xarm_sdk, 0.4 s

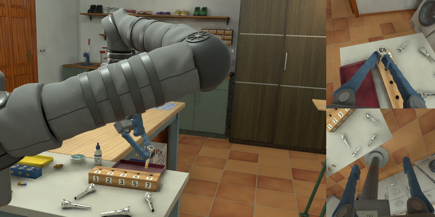R 400 -115 298, 0 0 -100, 13 -99 0, 124. L 666 54 110, 9 -71 -70, -99 -11 -2, 11. Camera -152 -817 543, 70 69 -21, 71 -71 4
right.set_servo_cartesian([399.6, -115.0, 298.2, -179.9, 0.0, 7.4])
right.set_gripper_position(850)
left.set_servo_cartesian([665.5, 53.6, 110.2, -178.1, -45.9, -85.1])
left.set_gripper_position(76)

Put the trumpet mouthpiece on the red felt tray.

left.set_servo_cartesian([678.1, 95.4, 106.3, -177.7, -26.0, -88.2])
left.set_gripper_position(5)
